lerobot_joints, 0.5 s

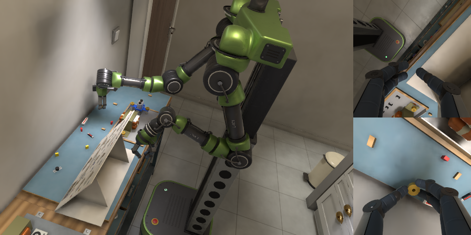R joints -26 32 63 -39 -88 -101, 639 -26 92, -1 0 -100, -58 81 0, 13, tips 0 -15 144, 12 14 146, -12 16 147. L joints 1 -36 144 -21 -74 -147, 291 264 140, 0 -1 -100, 82 57 0, 14, tips 0 16 145, 12 -15 146, -12 -15 147. Torso joints 738. Base. Camera 132 1035 1021, 6 -78 -62, -95 -24 21
{"right_j1.pos": -25.9, "right_j2.pos": 32.0, "right_j3.pos": 63.5, "right_j4.pos": -39.3, "right_j5.pos": -88.3, "right_j6.pos": -101.1, "right_grip.pos": 10, "right_thumb_x.pos": 0.0, "right_thumb_y.pos": -14.9, "right_thumb_z.pos": 143.9, "right_index_x.pos": 11.5, "right_index_y.pos": 14.0, "right_index_z.pos": 146.2, "right_middle_x.pos": -11.5, "right_middle_y.pos": 15.8, "right_middle_z.pos": 146.6, "left_j1.pos": 1.3, "left_j2.pos": -35.5, "left_j3.pos": 143.8, "left_j4.pos": -21.4, "left_j5.pos": -74.4, "left_j6.pos": -146.5, "left_grip.pos": 11, "left_thumb_x.pos": 0.0, "left_thumb_y.pos": 16.1, "left_thumb_z.pos": 145.3, "left_index_x.pos": 11.5, "left_index_y.pos": -14.9, "left_index_z.pos": 146.4, "left_middle_x.pos": -11.5, "left_middle_y.pos": -15.3, "left_middle_z.pos": 146.6, "t1.pos": 737.7, "forward.pos": 0.0, "left.pos": 0.0, "turn_left.pos": 0.0}

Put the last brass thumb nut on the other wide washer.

{"right_j1.pos": -25.8, "right_j2.pos": 7.5, "right_j3.pos": 107.9, "right_j4.pos": -23.5, "right_j5.pos": -83.2, "right_j6.pos": -146.3, "right_grip.pos": 0, "right_thumb_x.pos": 0.0, "right_thumb_y.pos": 3.0, "right_thumb_z.pos": 135.5, "right_index_x.pos": 11.5, "right_index_y.pos": -1.5, "right_index_z.pos": 139.7, "right_middle_x.pos": -11.5, "right_middle_y.pos": -0.8, "right_middle_z.pos": 140.2, "left_j1.pos": 1.2, "left_j2.pos": -35.4, "left_j3.pos": 143.7, "left_j4.pos": -21.4, "left_j5.pos": -74.4, "left_j6.pos": -146.5, "left_grip.pos": 11, "left_thumb_x.pos": 0.0, "left_thumb_y.pos": 16.4, "left_thumb_z.pos": 145.4, "left_index_x.pos": 11.5, "left_index_y.pos": -15.3, "left_index_z.pos": 146.5, "left_middle_x.pos": -11.5, "left_middle_y.pos": -15.7, "left_middle_z.pos": 146.7, "t1.pos": 737.7, "forward.pos": 0.0, "left.pos": 0.0, "turn_left.pos": 0.0}
